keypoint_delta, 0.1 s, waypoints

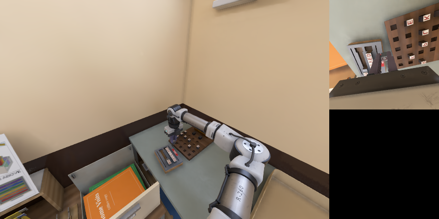R 57 531 531, 1 100 1, 83 -1 55, 17. Base. Camera 1425, 0 49 87, 100 0 0

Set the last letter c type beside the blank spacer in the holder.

R475502454511499509484500487 B500500500
